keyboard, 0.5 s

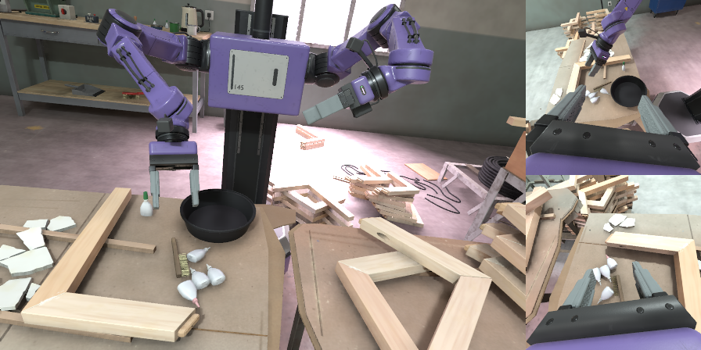R -137 363 543, 20 73 -65, -96 0 -29, 66. L 124 184 650, -82 57 3, 20 24 95, 94. Camera 545, 5 46 89, 99 -11 0

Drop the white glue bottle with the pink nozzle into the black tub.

R> d21 f22 s31 i1 e1
